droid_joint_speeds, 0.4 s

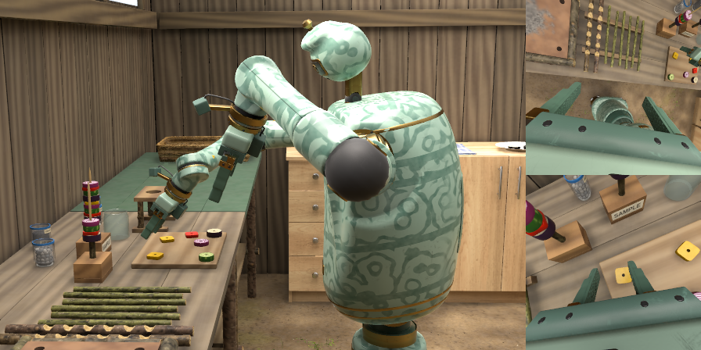R joints 94 39 -97 103 -158 86 58, 607 -186 94, 57 -9 -82, -16 -99 -1, 51. L joints -9 96 59 139 -99 105 22, 350 285 327, 37 -23 -90, -8 -97 21, 110. Torso joints 272. Base. Camera 180 1533 586, 7 -98 -19, -100 -7 -1

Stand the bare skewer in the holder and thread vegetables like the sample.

[0.04, 0.02, -0.17, 0.06, -0.07, 0.00, 0.24, 0.54, 0.01, 0.00, 0.01, 0.00, 0.00, 0.01, 0.00, 0.00, -0.002, 0.000, 0.000, 0.000]
